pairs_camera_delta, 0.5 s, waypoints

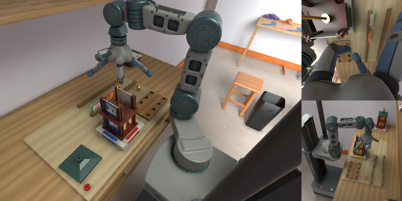R -130 -98 707, -7 73 68, -11 -68 72, 13, tips 0 -16 158, 129 0 133, 0 16 157, -126 0 136. Base. Camera 655, 8 -72 -68

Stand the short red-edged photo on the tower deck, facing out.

position x=-55 y=+15 z=+107 rotation rx=+3.1 ry=-26.2 rz=-24.2 grip=+1 index index_x=+0 index_y=+0 index_z=+0 middle middle_x=+0 middle_y=+0 middle_z=+0 ring ring_x=+0 ring_y=+0 ring_z=+0 | base forward=+0 left=+0 turn_left=+0.0
